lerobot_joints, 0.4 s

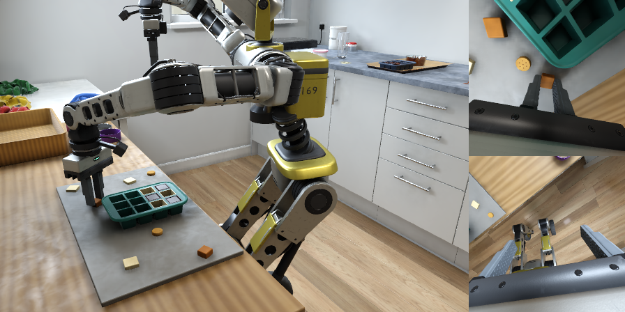R joints 140 48 -108 110 -53 98 -121, 353 -196 297, 0 0 -100, 0 -100 0, 110. L joints 100 38 -115 85 -80 72 12, 504 215 30, 0 0 -100, 53 85 0, 21. Torso joints 340. Base. Camera 298 1092 480, -14 -91 -38, -99 16 -1
{"right_j1.pos": 139.8, "right_j2.pos": 47.9, "right_j3.pos": -108.5, "right_j4.pos": 109.6, "right_j5.pos": -53.1, "right_j6.pos": 98.1, "right_j7.pos": -121.1, "right_grip.pos": 100, "left_j1.pos": 99.7, "left_j2.pos": 38.0, "left_j3.pos": -115.5, "left_j4.pos": 85.2, "left_j5.pos": -80.1, "left_j6.pos": 71.6, "left_j7.pos": 11.8, "left_grip.pos": 20, "t1.pos": 340.5, "forward.pos": 0.0, "left.pos": 0.0, "turn_left.pos": 0.0}

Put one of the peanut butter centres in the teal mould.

{"right_j1.pos": 139.8, "right_j2.pos": 47.9, "right_j3.pos": -108.5, "right_j4.pos": 109.7, "right_j5.pos": -53.1, "right_j6.pos": 98.1, "right_j7.pos": -121.1, "right_grip.pos": 100, "left_j1.pos": 104.6, "left_j2.pos": 41.9, "left_j3.pos": -113.8, "left_j4.pos": 92.3, "left_j5.pos": -79.3, "left_j6.pos": 76.0, "left_j7.pos": 6.9, "left_grip.pos": 18, "t1.pos": 340.5, "forward.pos": 0.0, "left.pos": 0.0, "turn_left.pos": 0.0}
